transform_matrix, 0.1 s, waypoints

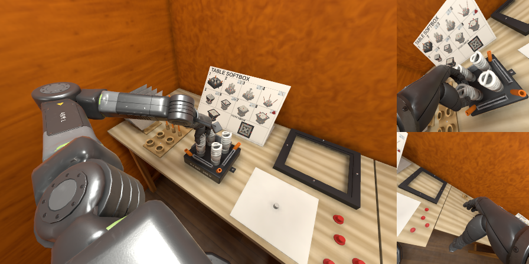R 390 -256 1213, 0 0 -100, 100 0 0, 96, tips 15 -12 123, 21 106 124, 4 106 125, -13 107 122, -28 104 102. L 361 367 953, -2 6 -100, -96 -26 1, 33, tips 14 -22 124, 24 -68 125, 6 -72 125, -10 -43 56, -22 -42 51. Base. Head 46 42. Camera 64 61 1395, 49 53 -69, 72 -69 -2
right matrix: 0.001 1.000 -0.003 0.390 1.000 -0.001 0.003 -0.256 0.003 -0.003 -1.000 1.213; gripper: 0.096; thumb: 0.015 -0.012 0.123; index: 0.021 0.106 0.124; middle: 0.004 0.106 0.125; ring: -0.013 0.107 0.122; little: -0.028 0.104 0.102
left matrix: 0.262 -0.965 -0.025 0.361 -0.963 -0.263 0.057 0.367 -0.061 0.009 -0.998 0.953; gripper: 0.033; thumb: 0.014 -0.022 0.124; index: 0.024 -0.068 0.125; middle: 0.006 -0.072 0.125; ring: -0.010 -0.043 0.056; little: -0.022 -0.042 0.051
base: 0.000 0.000 0.000
head: 0.810 0.740

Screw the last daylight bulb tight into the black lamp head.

right matrix: 0.000 1.000 -0.002 0.391 1.000 0.000 0.001 -0.257 0.001 -0.002 -1.000 1.213
left matrix: -0.562 -0.827 0.032 0.355 -0.825 0.563 0.052 0.368 -0.061 0.003 -0.998 0.951; gripper: 0.019; thumb: 0.016 -0.038 0.121; index: 0.023 -0.063 0.123; middle: 0.006 -0.064 0.122
head: 0.800 0.741
